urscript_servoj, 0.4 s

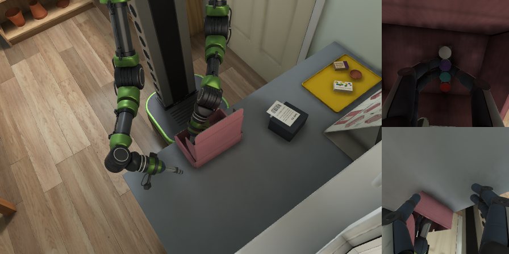R joints 35 21 73 56 -95 110, 549 -391 785, -2 35 -93, -70 -67 -24, 98, tips 0 -58 146, 12 57 147, -12 57 147. L joints -41 23 69 28 -60 120, 515 -195 747, 17 0 -99, -1 -100 0, 14, tips 0 14 145, 12 -18 146, -12 -15 146. Torso joints 584. Base. Camera 1023 -474 1845, -47 22 -86, 55 83 -9
servoj([0.6104, 0.3692, 1.2819, 0.9770, -1.6602, 1.9275]) # right
rq_move(56) # right
set_thumb([0.000, -0.058, 0.146]) # right
set_index([0.012, 0.057, 0.147]) # right
set_middle([-0.012, 0.057, 0.147]) # right
servoj([-0.7153, 0.3953, 1.2094, 0.4831, -1.0554, 2.0889]) # left
rq_move(227) # left
set_thumb([0.000, 0.014, 0.145]) # left
set_index([0.012, -0.018, 0.146]) # left
set_middle([-0.012, -0.015, 0.146]) # left
set_torso([0.584])
set_base([0.000, 0.000, 0.0000])

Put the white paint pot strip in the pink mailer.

rq_move(55) # right
set_thumb([0.000, -0.059, 0.146]) # right
servoj([-0.7152, 0.3959, 1.1940, 0.4881, -1.0407, 2.0795]) # left
rq_move(254) # left
set_thumb([0.000, 0.010, 0.144]) # left
set_index([0.012, -0.013, 0.145]) # left
set_middle([-0.012, -0.012, 0.145]) # left
set_base([0.000, 0.000, 0.0003])
